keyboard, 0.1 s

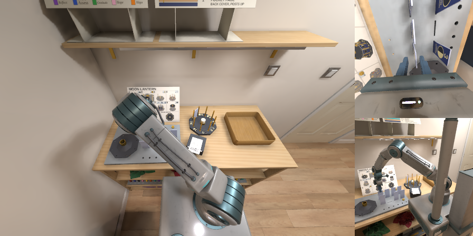R -229 681 489, 0 100 0, 3 0 -100, 30. Base. Head -1 49. Camera 812, 0 75 66, 100 0 0

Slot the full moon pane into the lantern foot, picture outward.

> f8
